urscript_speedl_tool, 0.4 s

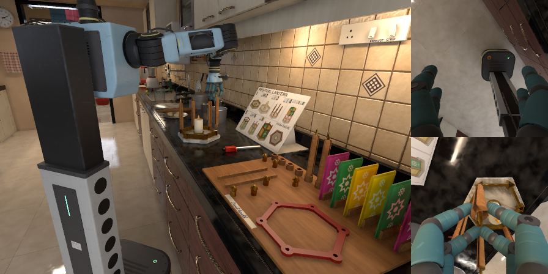R 49 191 1207, 1 100 -1, -64 0 -77, 16, tips 18 -16 130, 19 16 130, -19 6 127, -19 -5 127. L -529 56 1246, 0 100 0, 94 0 -33, 112, tips 19 66 131, 19 -66 131, -19 -66 131, -19 66 131. Base. Camera 415, 0 32 95, 100 -1 0

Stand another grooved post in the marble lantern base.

speedl(in_tool([0.001, 0.002, 0.029, -0.02, -0.02, 0.05]), a=5) # right
rq_move(254) # right
set_thumb([0.000, 0.000, 0.000]) # right
set_index([0.000, 0.000, 0.000]) # right
set_middle([0.000, 0.000, 0.000]) # right
set_ring([0.000, 0.000, 0.000]) # right
speedl(in_tool([0.000, 0.000, 0.000, 0.00, 0.00, 0.00]), a=5) # left
rq_move(0) # left
set_thumb([0.000, 0.000, 0.000]) # left
set_index([0.000, 0.000, 0.000]) # left
set_middle([0.000, 0.000, 0.000]) # left
set_ring([0.000, 0.000, 0.000]) # left
set_base([0.000, 0.000, 0.000])
